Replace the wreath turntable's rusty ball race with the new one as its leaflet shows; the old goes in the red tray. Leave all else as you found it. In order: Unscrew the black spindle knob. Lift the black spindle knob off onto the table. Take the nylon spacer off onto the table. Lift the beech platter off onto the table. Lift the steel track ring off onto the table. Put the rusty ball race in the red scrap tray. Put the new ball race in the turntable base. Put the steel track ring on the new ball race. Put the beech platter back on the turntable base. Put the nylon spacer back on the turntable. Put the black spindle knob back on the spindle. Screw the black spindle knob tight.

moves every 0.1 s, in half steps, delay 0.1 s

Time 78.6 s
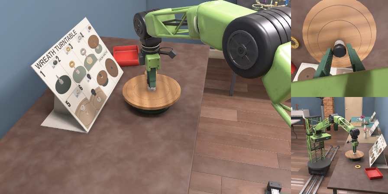C537 R503654476500600500511500401042e559564379

R500500500500582500500
R500500500500582500500
R500500500500584500500
R500500500500584500500
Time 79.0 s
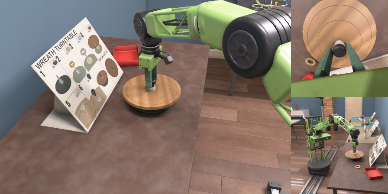C537 R503654476500600500452500412042e559564379

R500500500500582500500
R500500500500582500500
R500500500500584500500
R500500500500584500500
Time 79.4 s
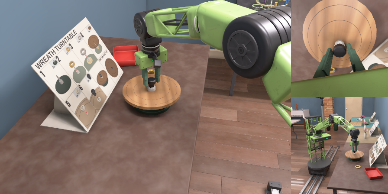C537 R503654476500600500410500457042e559564379

R500500500500582500500
R500500500500582500500
R500500500500582500500
R500500500500582500500
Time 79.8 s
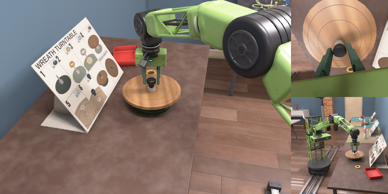C537 R503654476500600500401500517042e559563379

R498500500500584500500
R498500500500584500500
R500500500500582500500
R502500500500582500500
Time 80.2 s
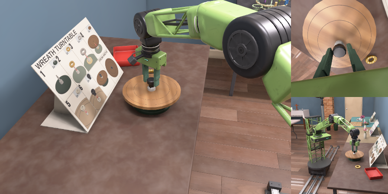C537 R502654476500600500430500571042e559563379

R500500500500582500500
R500500500500582500500
R500500500500558500500
R500500500500526500460
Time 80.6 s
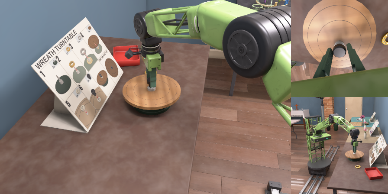C537 R503654476500600500483500599042e559563379

R500500500500508500460
R500500500500502500460
R500500500500474500500
R500500500500442500500
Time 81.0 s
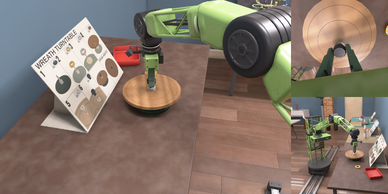C537 R503654476500600500496500600035e559563379

R500498500500424500500
R500500500500418500500
R500500500500418500500
R500500500500418500500
